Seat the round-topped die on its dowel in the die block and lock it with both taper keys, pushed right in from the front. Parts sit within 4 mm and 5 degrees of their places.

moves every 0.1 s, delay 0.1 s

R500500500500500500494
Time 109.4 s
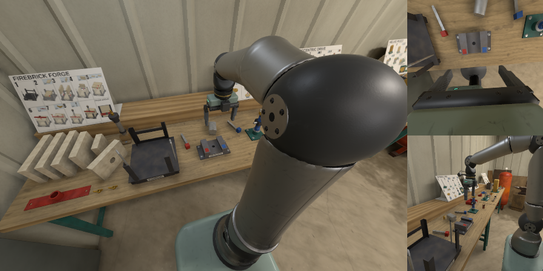C547 R513599362500600500596500527110e523520275

R499504507
R497511517500500500488
R494520530
R492526540500500500488
R492530547
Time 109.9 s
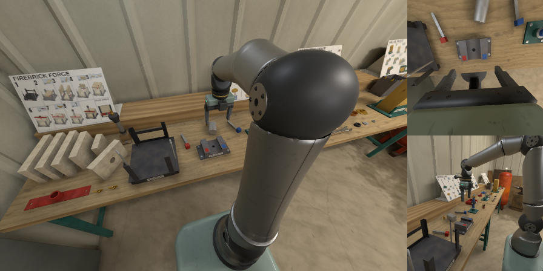C547 R511605372500600500596500527080e522521283

R491532549500500500488
R491532550
R491532550501500500488
R491532550
R490532550501500500490
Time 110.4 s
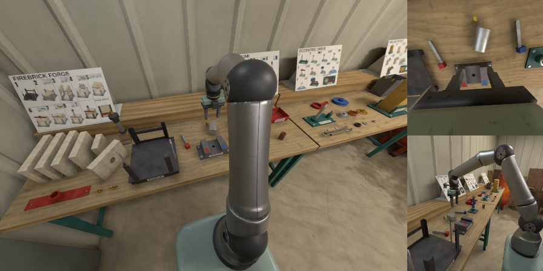C547 R506623399500600499596500527056e518533312

R491533547
R492534544501500500493
R493535540
R493537534
R495533523
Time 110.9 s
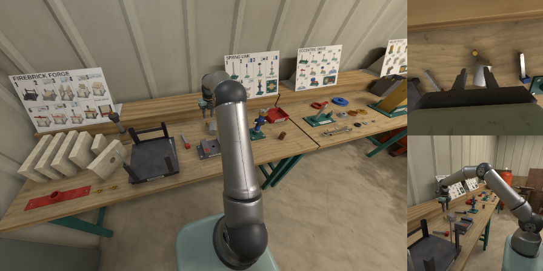C547 R502642423500600499596500527039e514553336

R498525511
R500515504
hold
hold
hold
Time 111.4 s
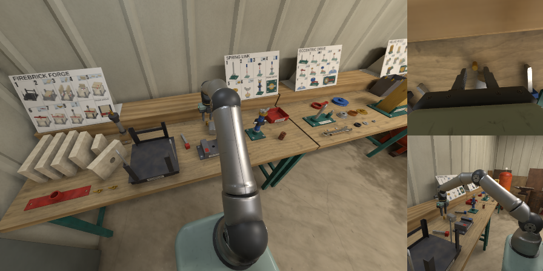C547 R501651428500600500596500527039e513563343

hold
R499509500500500500496
R499517500500499500494
R500519500
R500513500500500501500
R500507500
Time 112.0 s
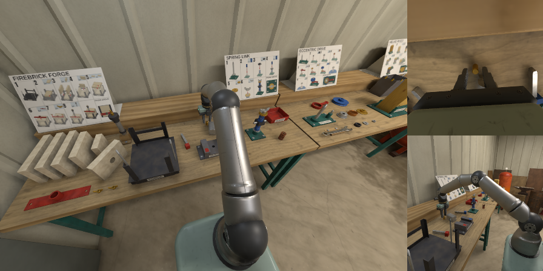C547 R501657428500600500596500528033e513565344

R500503500500500500467
hold
R500500500
hold
R500498500
R500488500
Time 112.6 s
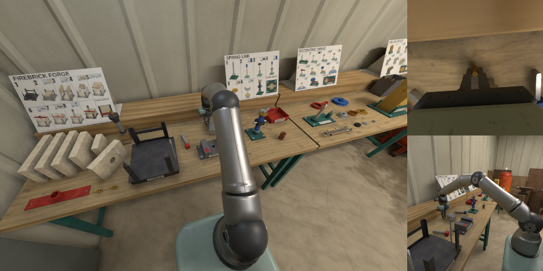C547 R501659428500600500596500528015e513566345

R500475500
R500461497
R501451492
R504456476
R507468459
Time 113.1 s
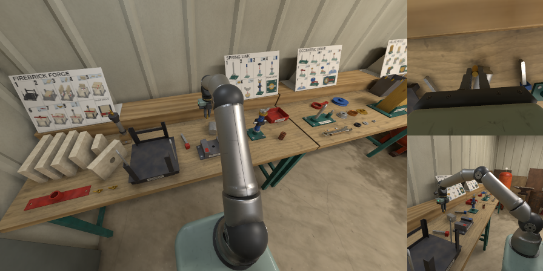C547 R501639422500600500596500528015e514554336

R508483449
R508495445
R509501443
R509502443
R509504444
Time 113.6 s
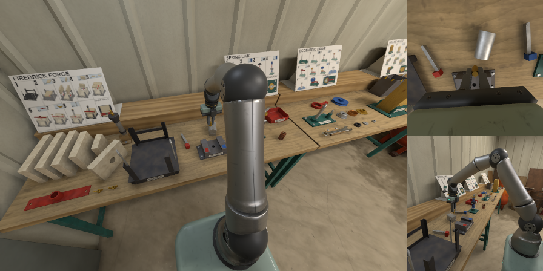C547 R506635396500600501596500528015e517536318

R508508447
R507519457
R505529470
R503529484
R501522494
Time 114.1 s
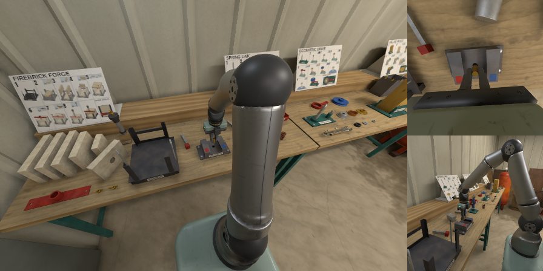C547 R509645373500600500596500528015e519528303

R500512499
R500503500
hold
hold
hold
R500502500
